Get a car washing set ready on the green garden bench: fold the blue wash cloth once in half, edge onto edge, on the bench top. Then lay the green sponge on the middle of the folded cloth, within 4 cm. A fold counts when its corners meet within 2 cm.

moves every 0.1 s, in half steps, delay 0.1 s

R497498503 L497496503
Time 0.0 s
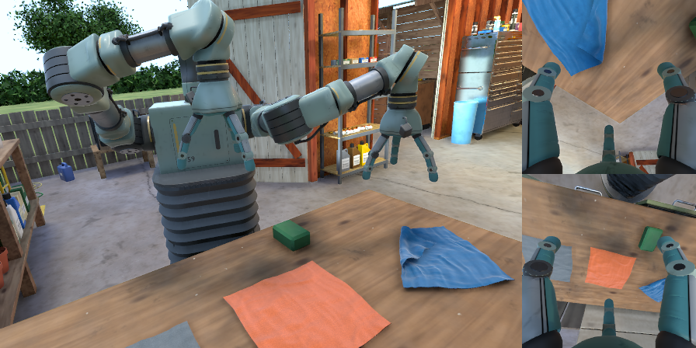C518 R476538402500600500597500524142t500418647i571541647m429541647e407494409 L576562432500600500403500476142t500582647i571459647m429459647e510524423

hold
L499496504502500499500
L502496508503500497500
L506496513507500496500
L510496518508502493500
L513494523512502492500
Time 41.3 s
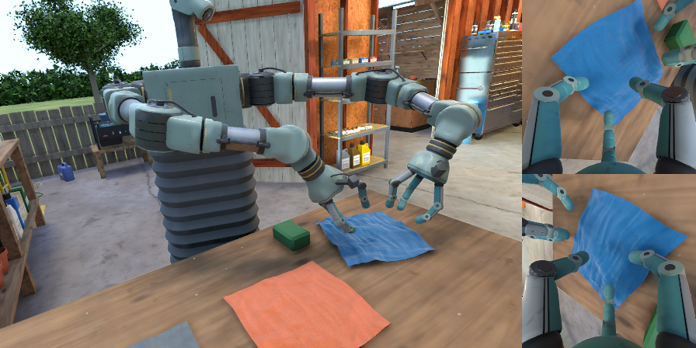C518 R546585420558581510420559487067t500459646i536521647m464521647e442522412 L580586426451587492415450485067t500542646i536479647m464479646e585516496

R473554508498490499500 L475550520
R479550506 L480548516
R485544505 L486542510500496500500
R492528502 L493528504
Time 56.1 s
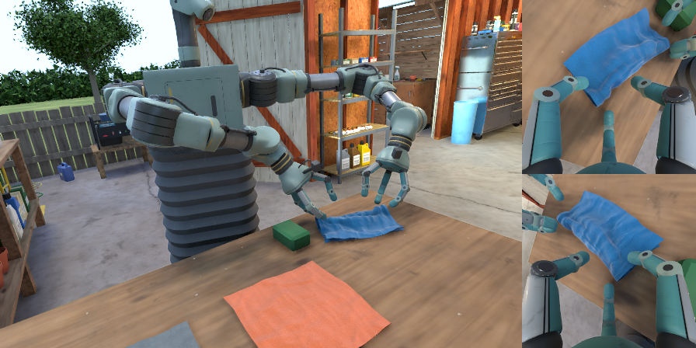C518 R532589443561579493424556468066t500459647i535521647m465520647e440519411 L575588453456584468413452494076t500548647i539477647m461477647e584512535

R492444473535500506500 L523448479538500507500
R494456481528500504500 L515458487529500506500
R495470491 L507472494
hold
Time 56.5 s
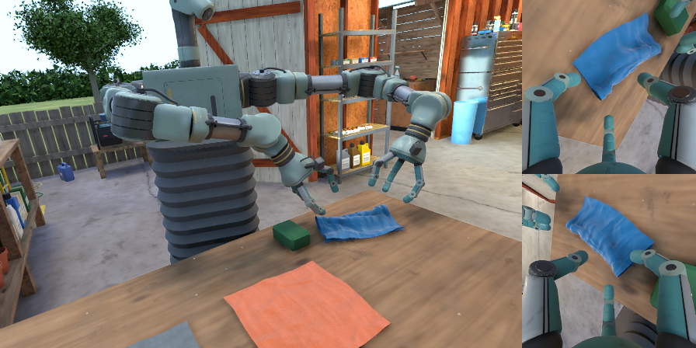C518 R531581438558581509421559480070t500457647i537522647m463521647e434514407 L579580449452587486415450484092t500554647i547473647m453473647e586514524

L500492500
hold
hold
L496496501
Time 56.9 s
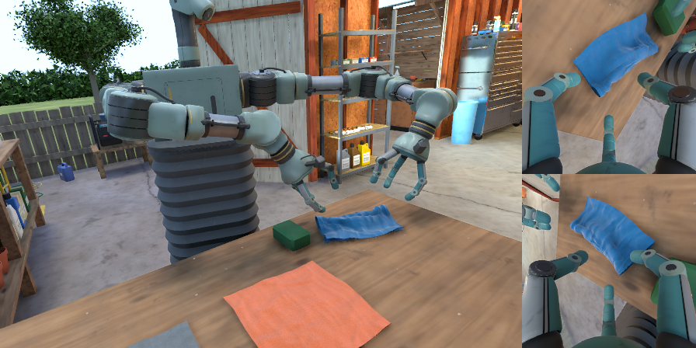C518 R531579438558581512421559482070t500457647i537522647m463521647e433514406 L580579448451587489415450482092t500554647i547473647m453473647e587515521

R494498502 L494496500
R477496499 L478496496501500496500
R454494493 L459496489502502491500
R425488485 L434496480502504487500
R398486479e414480465 L413496474503506482500
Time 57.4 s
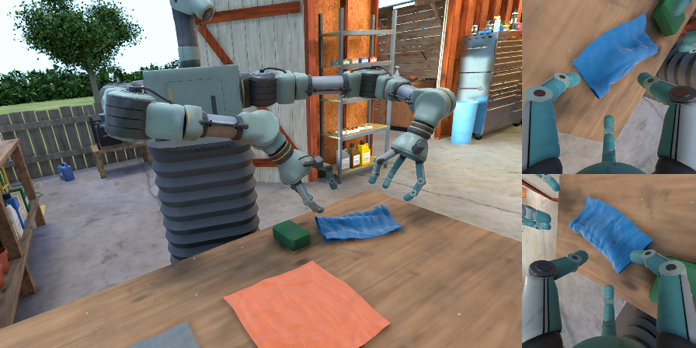C518 R529579437558581512421559482070t500457647i537522647m463521647e431514405 L578579448453587489415451482092t500554647i547473647m453473647e587515521

R379482474 L396498467502508479500e504502463
R366482471 L387498463503508476500e505500453
R362480471 L380498461503508474500
R359482469 L378498462503508474500
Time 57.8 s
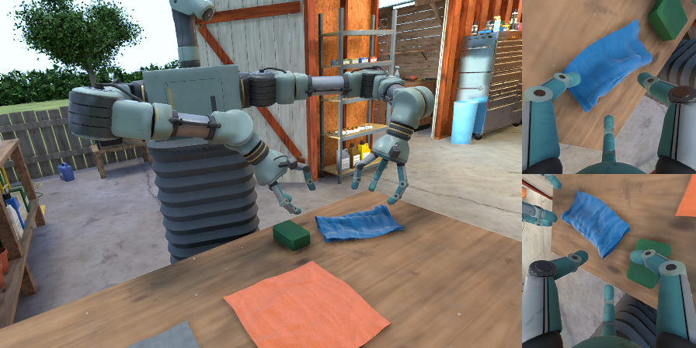C518 R513576433558580512422559482070t500457647i537522647m463521647e416510399 L564579443462592493409461484092t500554647i547473647m453473647e587515518

R361482469 L376498462503510474500
R361482469 L376498462503510474500
R362482471e356476499 L375498460503510474500
R360482471e355470510 L375498460503508474500
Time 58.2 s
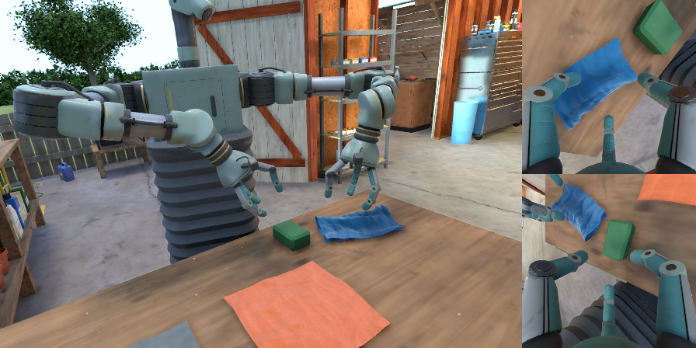C518 R492574428558580512421559482070t500457647i537522647m463521647e395508396 L546579437474597496404474488092t500554647i547473647m453473647e587516505

R360480471e351470520 L378498462503508474500
R362482471e354474529 L380498463503508474500
R369482473 L387498465503508476500
R380484476 L397498468502508479500
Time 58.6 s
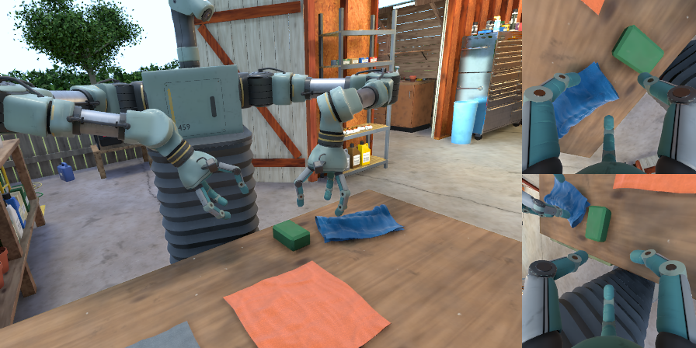C518 R471571423558580512421559482070t500457647i538522647m463521647e372504398 L528580431488599498401488492092t500554647i547473647m453473647e582517484

R402486479 L417498475501506483500
R427488486 L436498482500504485500
R456492492 L462498491
L480498496
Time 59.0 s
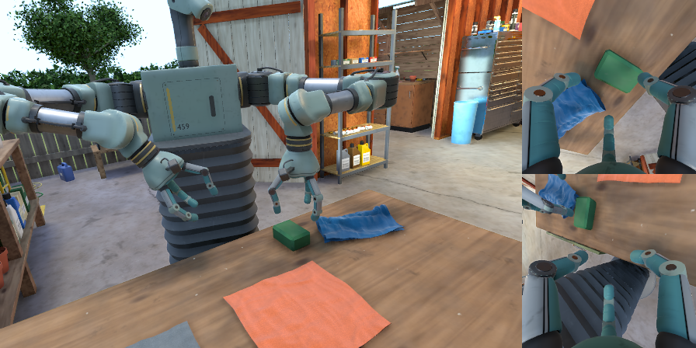C518 R454569419558580512422559483070t500457647i538522647m463521647e353501404 L515580426498600500400498496092t500554647i547473647m453473647e574516466

R492498500
hold
hold
hold
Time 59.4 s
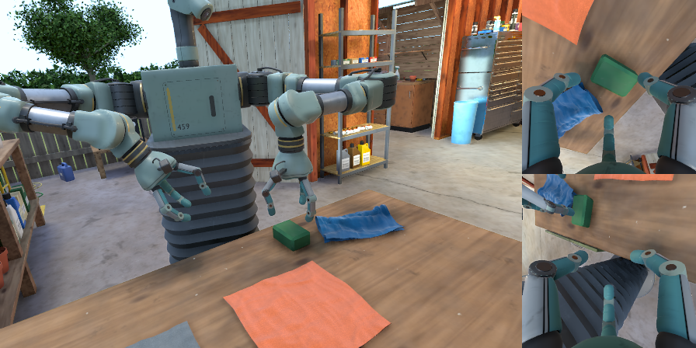C518 R452569418558581512421559482070t500457647i538522647m463521647e350501406 L512580425500600500400500496092t500554647i547473647m453473647e572516462

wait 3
R501498504 L501500504
hold
hold
L499498502
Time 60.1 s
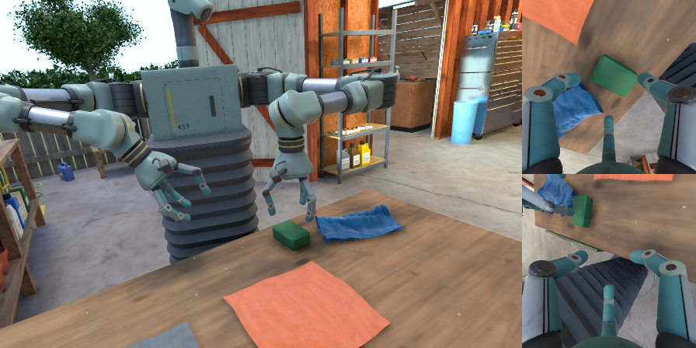C518 R452569418558581512421559483070t500457647i538522647m463521647e350501405 L512580425500600500400500496092t500554647i547473647m453473647e572516462

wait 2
L498512501
L498528501502500499500
L496548499
L496558499
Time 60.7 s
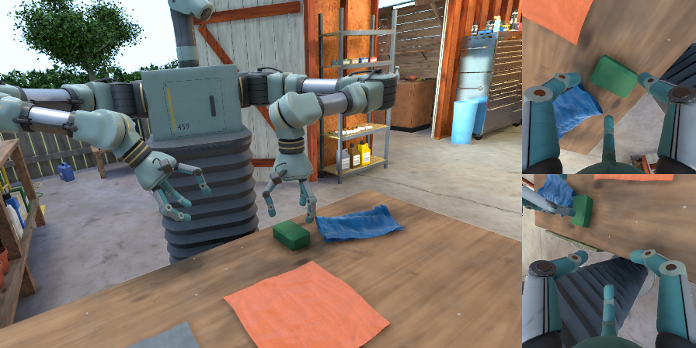C518 R452569418558581512421559483070t500457647i538522647m463521647e350501405 L512582425500600500400500496092t500554647i547473647m453473647e572517462

L495564497
L496564499
L496558499
L496546501
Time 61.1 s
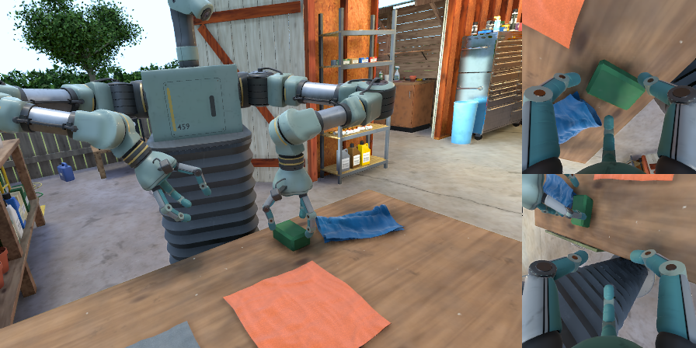C518 R452569418558581512421559483070t500457647i538522647m463521647e350501405 L512591425500600501400500496092t500554647i547473647m453473647e570522461

L498530501
L498514501
hold
hold
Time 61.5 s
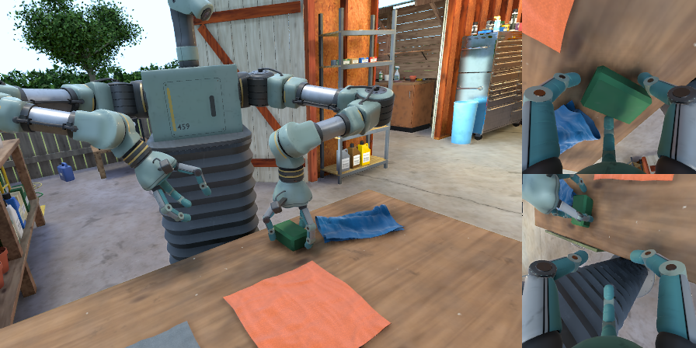C518 R452569418558581512421559483070t500457647i538522647m463521647e350501405 L511597424500600501400500496092t500554647i547473647m453473647e570526461

hold
Lt500496500i497502500m503502500
Lt500488500i490506500m510506500
Lt500488500i490506500m510506500
Lt500488500i490506500m510506500
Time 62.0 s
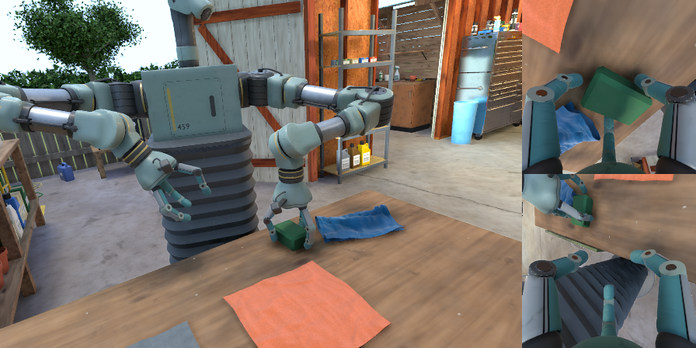C518 R452569418558581512421559483070t500457647i538522647m463521647e350501405 L511598424500600501400500496079t500547647i542476647m458476647e570526461

Lt500488500i490506500m510506500
Lt500489500i490506500m510506500
Lt500496499i495503499m505503499
Lt500493498i490506497m510506497
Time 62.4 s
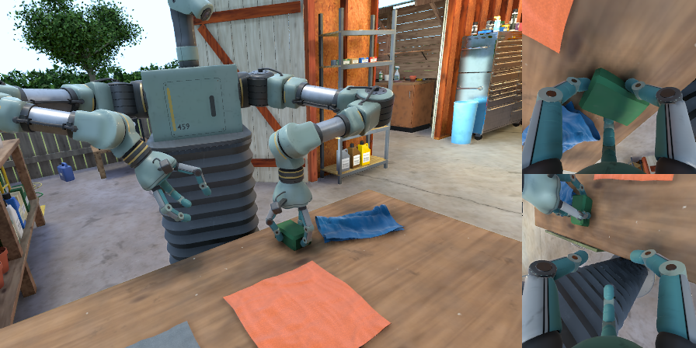C518 R452569418558581512421559483070t500457647i538522647m463521647e350501405 L511598424500600501400500496056t500535647i532482647m468481647e570526461

Lt500489497i487508496m514508496
hold
Li490505497
Lt500493499i492504498m508505498
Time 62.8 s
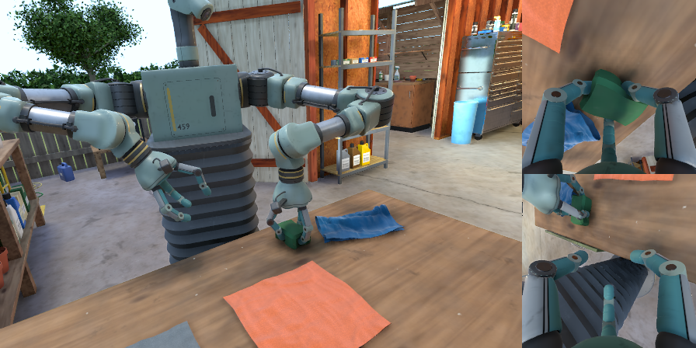C518 R452569418558581512421559483070t500457647i538522647m463521647e350501405 L511598424500600501400500496040t500529646i524486645m476486645e570526461

Lt500495499i494503499m505503499
Lt500497500i497502500m503502500
Li498501500m502501500
L499494502t500499500i499500500m501501500
L499474502
L503450503i499501500m501501500
L519422507t500498500i499501500
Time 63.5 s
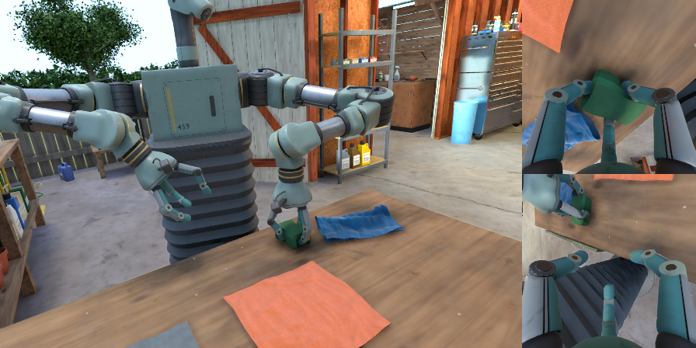C518 R452569418558581512421559483070t500457647i538522647m463521647e350501405 L511597424500600501400500496042t500529647i525485646m474485647e570526461

L541408513
L578422523m502501499
L612450531t500498499
L637478538
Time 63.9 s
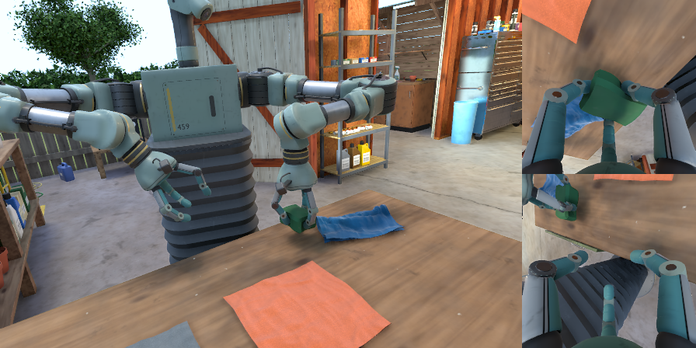C518 R452569418558581512421559483070t500457647i538522647m463521647e350501405 L516585425501600500400501496044t500529647i526485647m474484647e574518465

L648492541
L651498542
L644500540
L623512534i499501500
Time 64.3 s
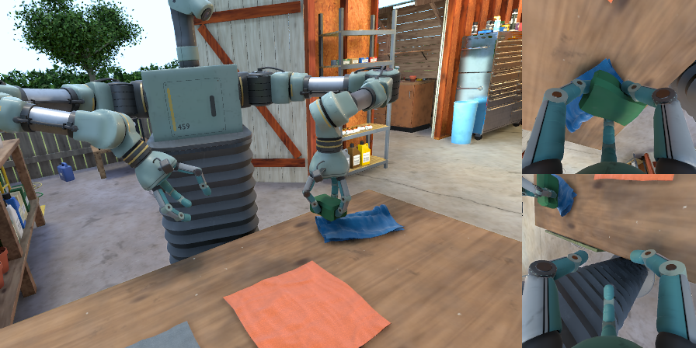C518 R452569418558581512421559483070t500457647i538522647m463521647e350501405 L538583431500600501400500496044t500529647i526485647m473484647e582515484

L598526529
L564546518
L535558512
L514562506
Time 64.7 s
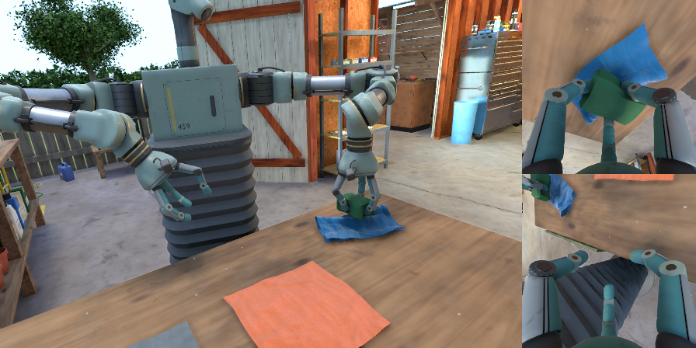C518 R452569418558581512421559483070t500457647i538522647m463521647e350501405 L555586436500600501400500496044t500529647i527485647m473484647e586515497

L503558503
L499540502
hold
hold
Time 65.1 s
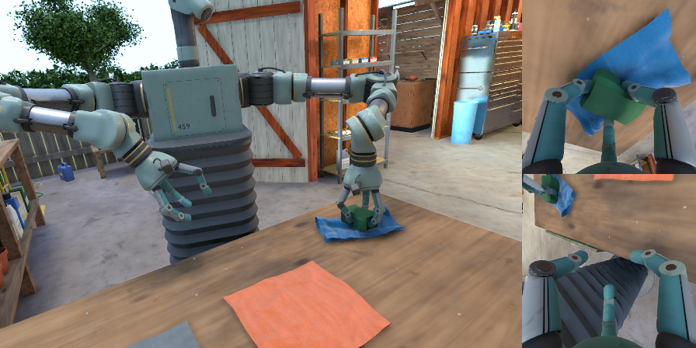C518 R452569418558581512421559483070t500457647i538522647m463521647e351501405 L557596436500600501400500496044t500529647i527485647m474484647e586518498

hold
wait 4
L498496499
hold
hold
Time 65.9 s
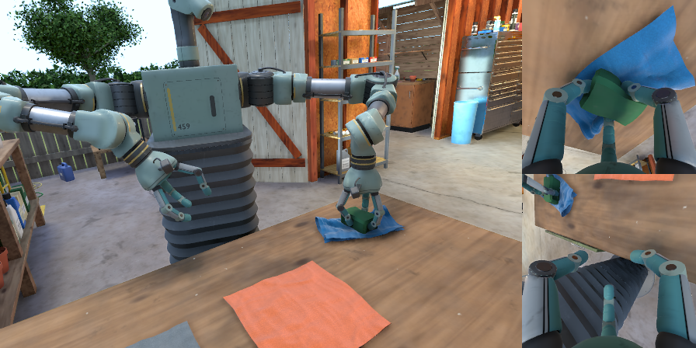C518 R452569418558581512421559483070t500457647i538522647m463521647e351501405 L557597436500600501400500496044t500529647i527485647m474484647e586519497

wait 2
Lt500501500i500500499m500501500
Lt500508501i506496500m494497501
Lt500517500i513492500m487493500
Lt500517500i514492500m486492500
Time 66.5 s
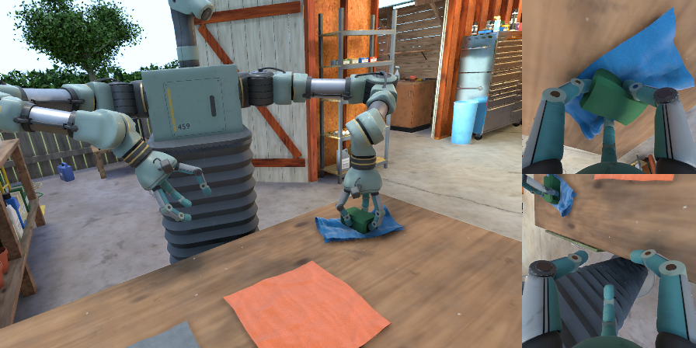C518 R452569418558581512421559483070t500457647i538522647m463521647e351501405 L557596436500600501400500496052t500534647i530483647m471483647e585519497

L497498503m489494499
hold
hold
hold
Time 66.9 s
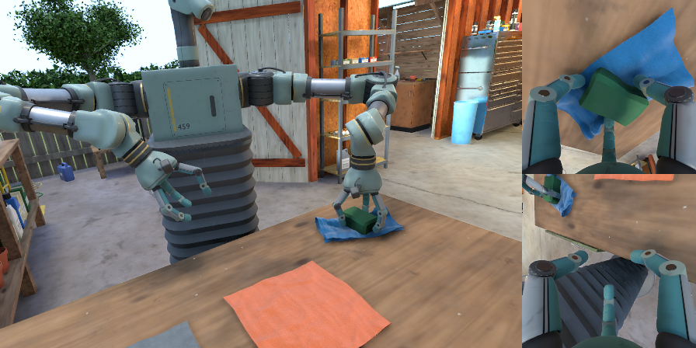C518 R452569418558581512421559483070t500457647i538522647m463521647e350501405 L557597436500600501400500496080t500548647i542476647m458476646e585519497

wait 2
L499478502
L499458502
L497428503
L496406507
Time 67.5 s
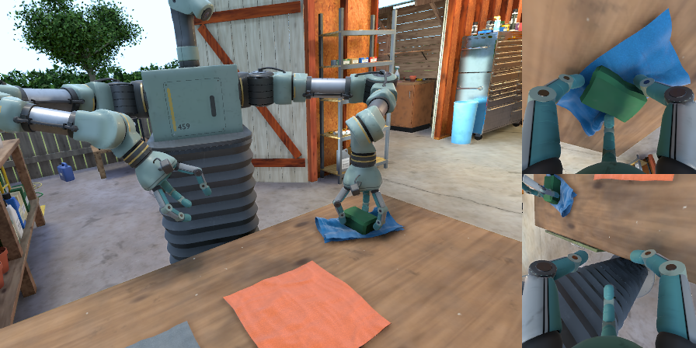C518 R452569418558581512421559483070t500457647i538522647m463521647e350501405 L557594436500600501400500496081t500548647i542476647m458476646e586518498

L492392521
L490386536
L487396554
L485410561
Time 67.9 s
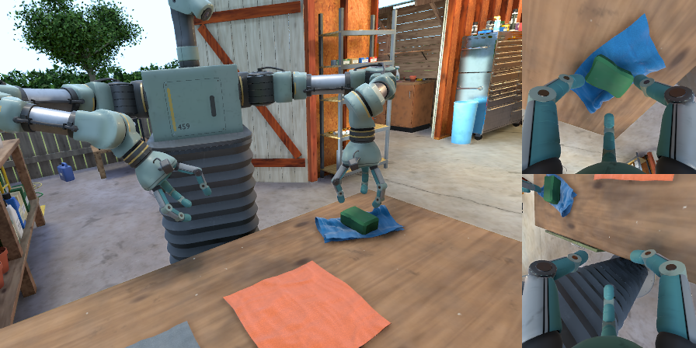C518 R452569418558581512421559483070t500457647i538522647m463521647e350501405 L556578439500600500400500496081t500548647i542476647m458476646e586513501

L486430557
L487450546
L492468530
hold
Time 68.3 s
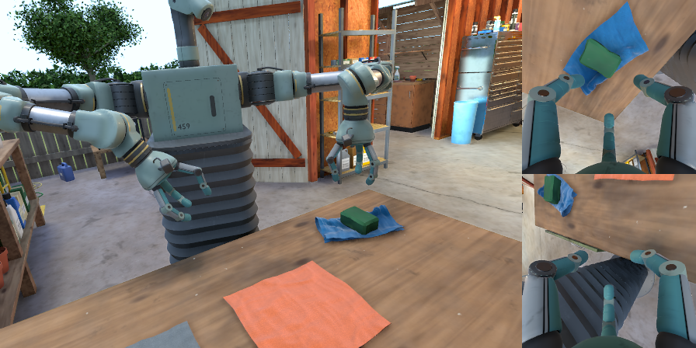C518 R452569419558581512421559482070t500457647i538522647m463521647e350501405 L554568447501600500400501496081t500548647i542476647m458476646e587510509

hold
hold
hold
L486508489500494500500t500492500i493504500m507504500
L474518476500488500500t500488500i490506500m511506500
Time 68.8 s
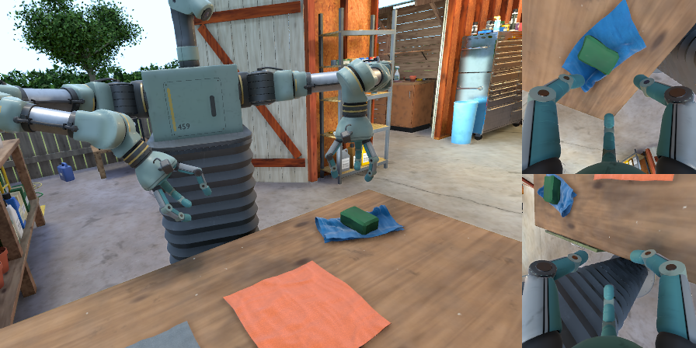C518 R452569418558581512421559483070t500457647i538522647m463521647e351501405 L554567448500600501400500496081t500548647i542476647m458476646e587510510

L461530462500482500500t500488500i489506500
L456538453500478500500t500487500i489506500m510506500e493506429
L453542447498476501500t500487500i489506500m510506500e488506420
L451542448498474501500t500487500i489506500m510506500e489512422
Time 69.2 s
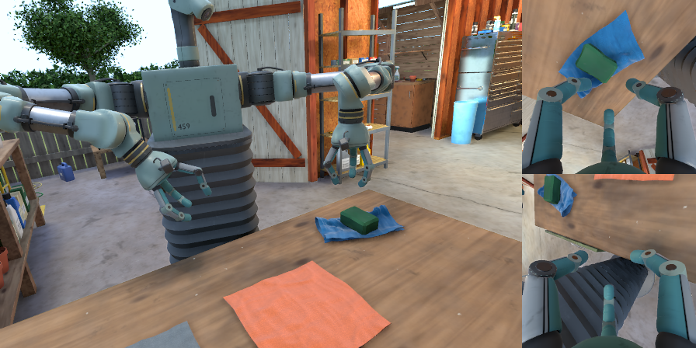C518 R452569418558581512421559483070t500457647i538522647m463521647e351501405 L550570443500600501401500489055t500535647i531482647m468482647e587510503

L449542448498474501500t500487500i489507500m510506500
L450542450498476501500t500487500i488507500m510506500
L451542448498476501500t500494499i490506499m511506500
L452542450498476501500t500495499i494503499m507504500
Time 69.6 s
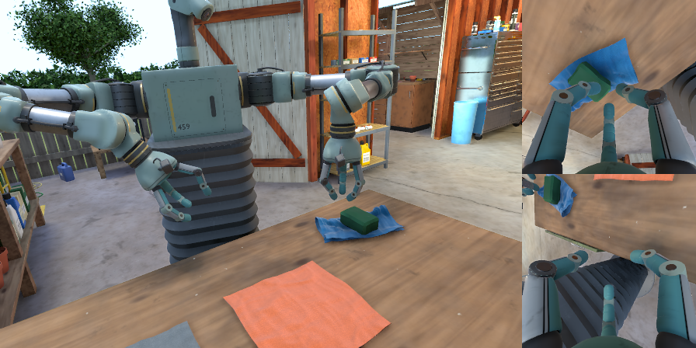C518 R452569418558581512421559483070t500457647i538522647m463521647e351501405 L543577435500600500403500475025t500518647i518490647m480489647e585512492

L456544453500476500500i496502500m505503500
L461544460500478500500i497502499m502501499
L470540469498484501500t500495498i493504496m506503496
L480536481t500499500i497502499m503502499
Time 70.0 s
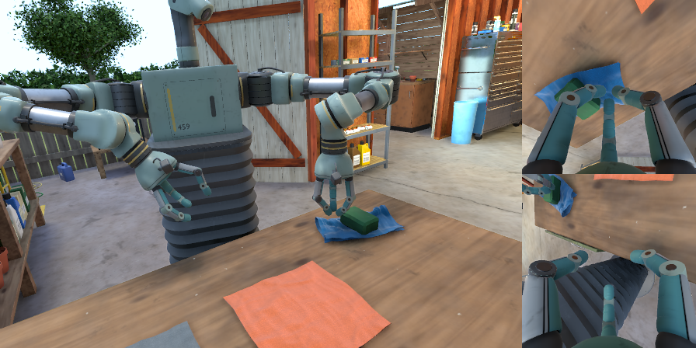C518 R452569418558581512421559483070t500457647i538522647m463521647e351501405 L536584428500600500407500463012t500514646i512493647m487493647e581517481

L489534491t500497498i495503497m506503497
L494532495t500495497i493504496m508505496
L496534499t500502501i504498502m498499502
L496534501500500500500
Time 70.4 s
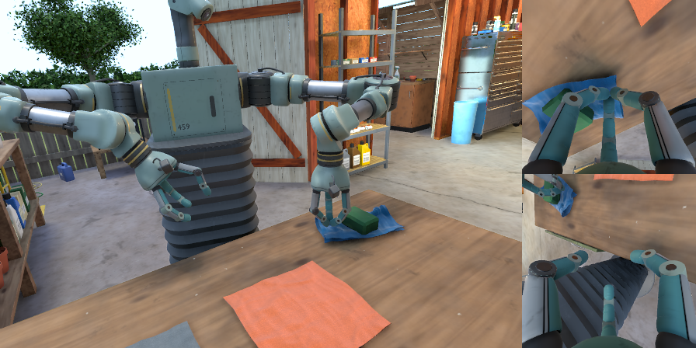C518 R452569418558581512421559483070t500457647i538522647m463521647e350501405 L534590425500600500409499460001t500510644i506497644m493496644e580520478

L498534501
L499530502
L499520502
hold
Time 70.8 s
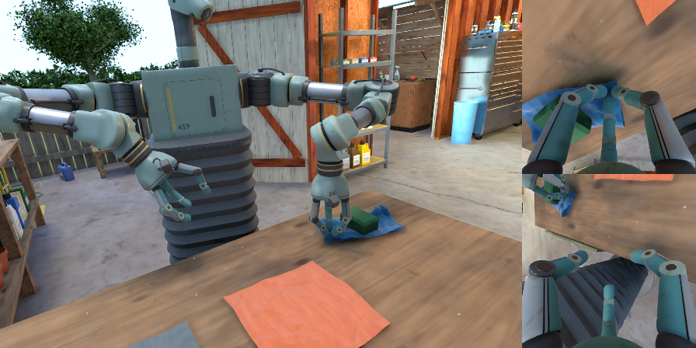C518 R452569418558581512421559483070t500457647i538522647m463521647e350501405 L534596424499600500409499459009t500513646i511494647m489494647e579523477

hold
hold
hold
L498500501
L498502501
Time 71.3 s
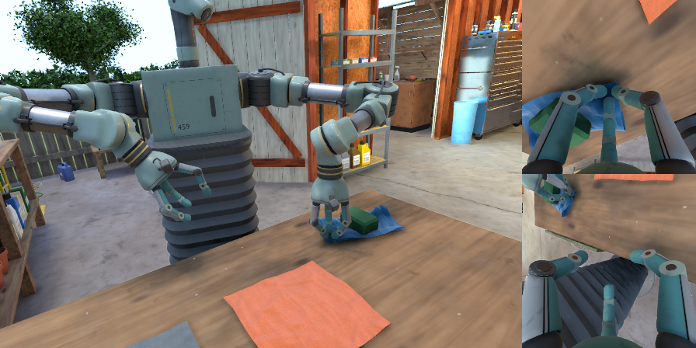C518 R452569418558581512421559483070t500457647i538522647m463521647e350501405 L534597425499600500409499460009t500513646i511494647m489494647e579524477

L498504501
L499506502
L499506502
L499506502
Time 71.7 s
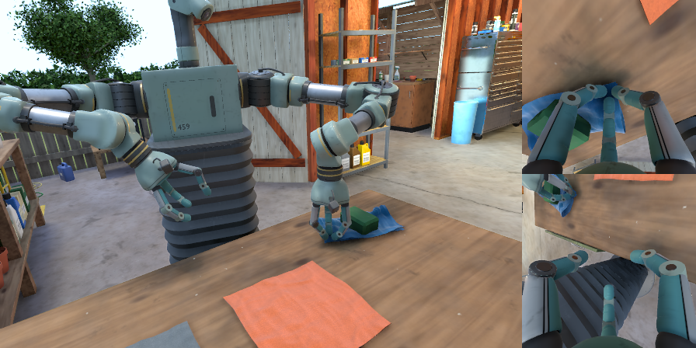C518 R452569418558581512421559483070t500457647i538522647m463521647e350501405 L534598425499600500409499460009t500513646i511494647m489494647e579524477

L499504502
hold
L499500502
hold
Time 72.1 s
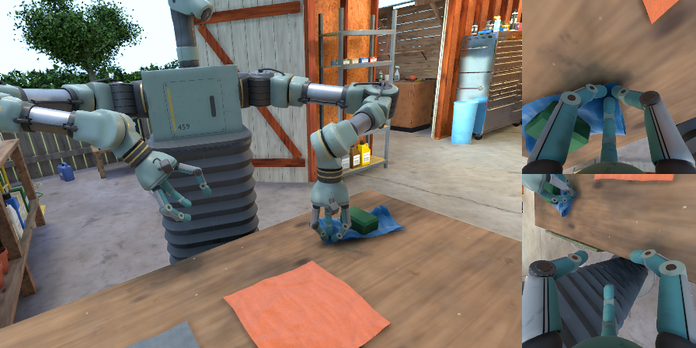C518 R452569418558581512421559483070t500457647i538522647m463521647e350501405 L534599425499600500409499460009t500513646i511494647m489494647e579525477

hold
L499500502
L499502502
L498504501
L498506501
L499508502
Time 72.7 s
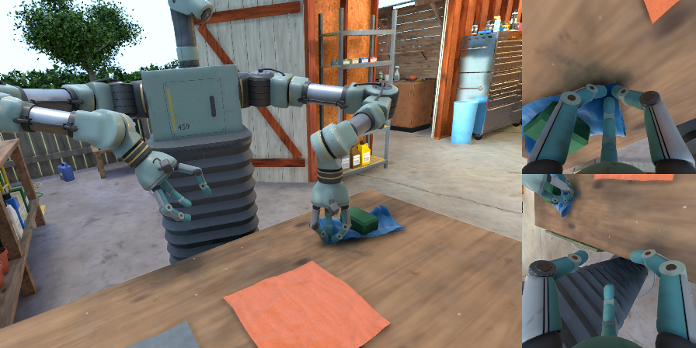C518 R452569418558581512421559483070t500457647i538522647m463521647e350501405 L534600425499600500409499460009t500513646i511494647m489494647e579525477

L499506502m499499500
hold
Li501499501
Lt500501501
Lm499499501
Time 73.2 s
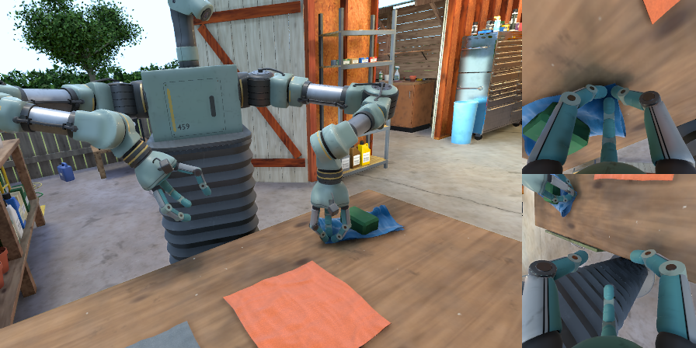C518 R452569418558581512421559483070t500457647i538522647m463521647e350501405 L534600425499600499409499460009t500512646i511494646m489493646e579525477

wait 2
L501492502
L501478502t500506501i506497501m495497501
L499466504t500517501i515492501m486492501
L500452506t500517500i515491500m486492500
L498436515t500510500i509495500m491495500
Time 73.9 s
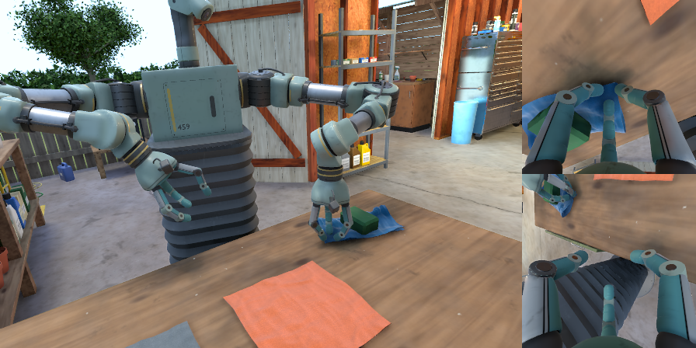C518 R452569418558581512421559483070t500457647i538522647m463521647e350501405 L534598425499600500409499460028t500523647i519489647m482489647e579524477

L499420525t500502499
L500402534
L501392539
L501402537
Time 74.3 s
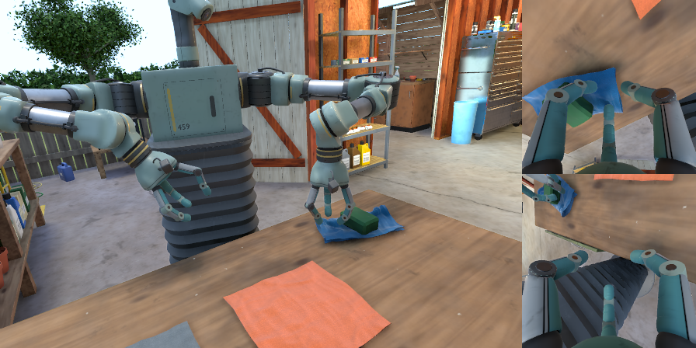C518 R452569418558581512421559482070t500457647i538522647m463521647e350501405 L534586428499600499409499459040t500528646i525486647m476486647e581519480

L501420531
L500450521
hold
hold
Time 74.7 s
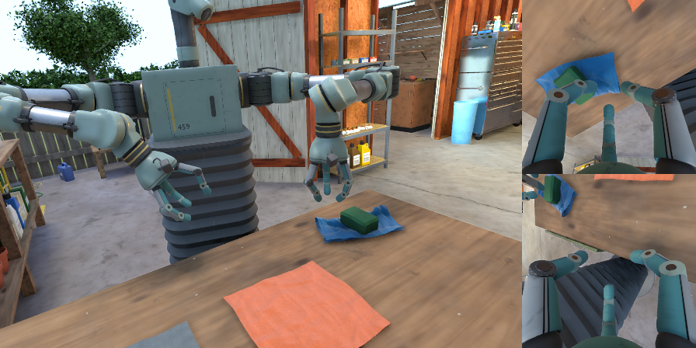C518 R452569418558581512421559483070t500457647i538522647m463521647e350501405 L535574432499600499409499460040t500528646i525486647m476486647e582513484

hold
hold
hold
hold
